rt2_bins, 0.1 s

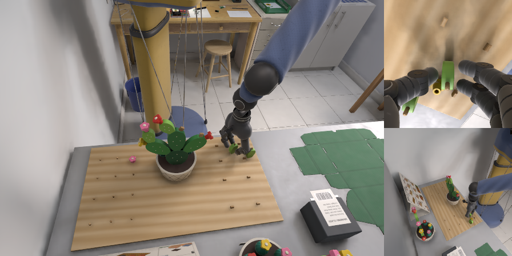R 459 -571 48, 5 5 -100, -76 65 0, 27, tips 0 -25 177, 15 24 178, -15 24 178. Base. Camera 411 -1126 740, -15 65 -75, 96 28 4

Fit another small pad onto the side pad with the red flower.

0 128 128 128 128 128 128 216 128 131 128 128 126 128 128 126 128 128 128 128
